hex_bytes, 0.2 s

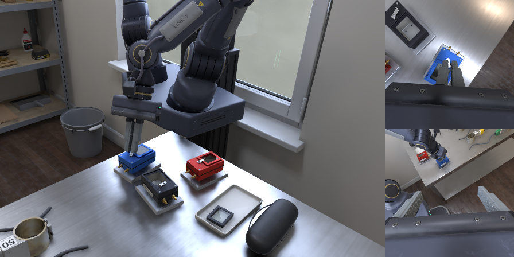R -309 174 1052, 30 67 -68, -94 8 -33, 110. L -122 467 716, -10 92 -39, -97 0 24, 6. Camera 536, 3 49 87, 100 -6 0

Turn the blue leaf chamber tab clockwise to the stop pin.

8008008008008008000007FF7E87FF74E7F3993F3D
